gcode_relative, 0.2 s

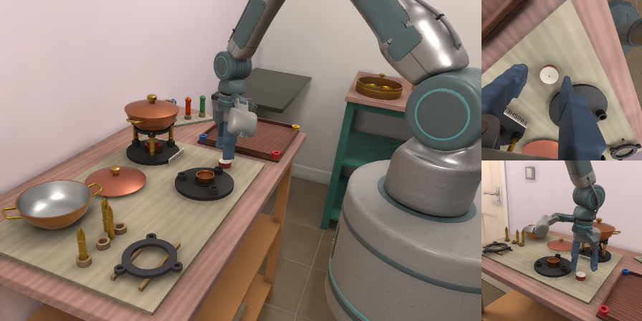R 545 -104 58, -6 6 -100, -76 64 8, 57. Camera 11 726 550, 45 -77 -46, -84 -54 8

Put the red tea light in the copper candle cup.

G91 G1 X0.1 Y0.5 Z-1.7 A-0.1 B0.2 C-0.3 S57.1
